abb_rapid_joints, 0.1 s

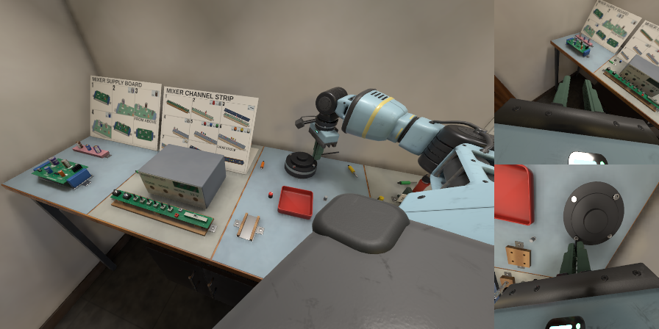R joints 61 80 -36 83 81 -93 118, 421 -618 102, -1 -2 -100, 87 -50 0, 4. L joints 55 79 -27 122 63 -38 -156, 551 350 263, 85 -34 -41, -37 -93 0, 25. Torso joints 449. Base. Head -40 40. Camera 154 -55 533, 59 -49 -64, -64 -76 0
T_ROB_R: MoveAbsJ [60.8,80.1,-36.4,82.7,80.8,-92.6,118.3], vmax, fine, tool0;
T_ROB_R: g_MoveTo 4.2;
T_ROB_L: MoveAbsJ [55.0,79.2,-27.4,121.5,62.9,-37.6,-155.6], vmax, fine, tool0;
T_ROB_L: g_MoveTo 25.4;
Set_torso [448.7];
Set_base [0.0,0.0,0.0];
Set_head [-40.1,39.9];

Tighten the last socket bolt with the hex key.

T_ROB_R: MoveAbsJ [60.8,79.9,-36.2,82.3,80.8,-92.6,91.1], vmax, fine, tool0;
T_ROB_R: g_MoveTo 0.3;
Set_head [-39.9,39.9];
